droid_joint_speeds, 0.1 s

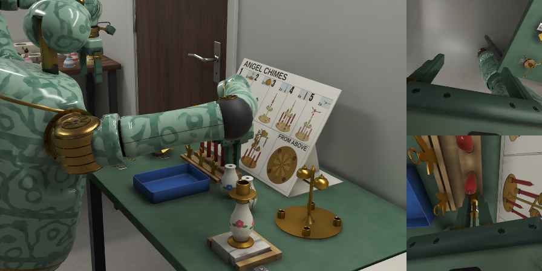R joints 118 29 -101 89 -112 102 -69, 585 -136 34, 0 0 -100, 99 11 0, 14. L joints 27 134 4 121 164 -96 54, 390 366 202, 0 0 -100, 0 -100 0, 110. Torso joints 165. Base. Camera -239 -1266 636, 51 79 -35, 84 -54 1

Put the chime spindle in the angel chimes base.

[0.07, 0.01, 0.01, 0.00, 0.03, 0.06, -0.04, 1.00, 0.01, 0.00, 0.00, 0.00, 0.00, 0.00, 0.00, 0.00, 0.000, 0.000, 0.000, 0.00]
